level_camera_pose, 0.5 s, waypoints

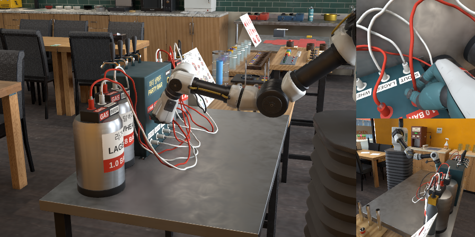R -77 488 1576, -48 44 76, -14 82 -56, 0, tips 26 45 123, 17 52 125, 6 45 62, -10 43 56, -22 41 51. Base. Camera 630, 0 30 95, 100 0 0
R481622644452544576486582444000t500500500i500500500m500500500r500500500l500500500 B500500500

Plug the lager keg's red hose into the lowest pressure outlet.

R481622644451543576485581444000t491507497i502490496m500500502r500499502l501499501 B500500501
